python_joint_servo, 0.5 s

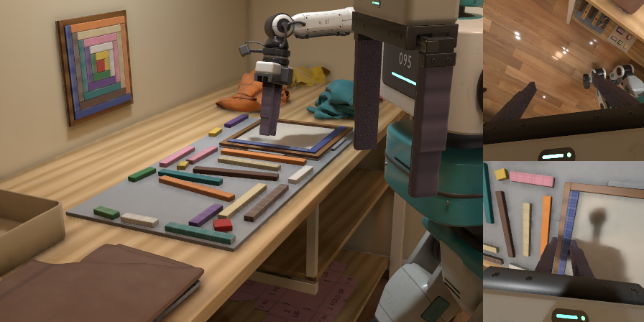R joints 80 114 -80 121 -75 78 43, 286 -463 61, 17 21 -96, -59 -76 -27, 30. L joints -5 125 21 89 126 -104 11, 369 450 301, 0 0 -100, 0 -100 0, 128. Torso joints 271. Base. Camera 620 998 507, -17 -93 -33, -98 19 -2
right.servo_j([1.401, 1.992, -1.404, 2.104, -1.309, 1.357, 0.752])
right.gripper.move(0.030)
left.servo_j([-0.079, 2.184, 0.372, 1.549, 2.196, -1.809, 0.198])
left.gripper.move(0.128)
torso.move(0.271)
base.move(0.000, 0.000, 0.000)

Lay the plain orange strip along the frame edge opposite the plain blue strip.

right.servo_j([1.325, 1.637, -1.245, 2.193, -1.502, 1.621, 1.202])
right.gripper.move(0.027)
left.servo_j([-0.077, 2.183, 0.372, 1.550, 2.196, -1.809, 0.199])
